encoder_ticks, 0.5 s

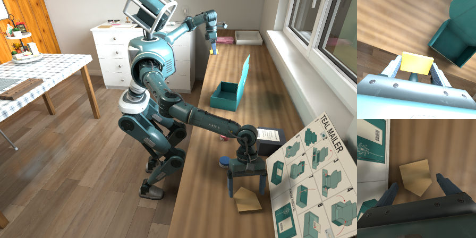R joints 82 70 -90 46 76 -73 62, 446 -724 38, 4 -33 -94, -99 -12 0, 99. L joints 111 52 -81 116 104 -103 66, 401 201 254, 17 0 -99, 1 -100 0, 74. Torso joints 273. Base. Camera 256 -1241 694, -6 83 -56, 100 5 -4
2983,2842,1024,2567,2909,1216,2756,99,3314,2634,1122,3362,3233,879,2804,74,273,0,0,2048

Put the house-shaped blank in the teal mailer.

2931,2801,1032,2478,2939,1268,2716,99,3315,2631,1121,3360,3232,878,2805,64,272,0,0,2048
